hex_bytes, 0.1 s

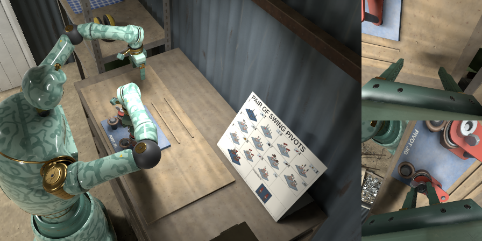R -201 1100 907, 0 100 0, 26 0 97, 25. L -212 1076 1254, 0 100 0, -47 0 88, 90. Base. Camera 1233, -1 75 66, 100 1 0

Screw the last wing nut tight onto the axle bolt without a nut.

7F97FE8018037FDA85FFF8008008008008008002F3800800800
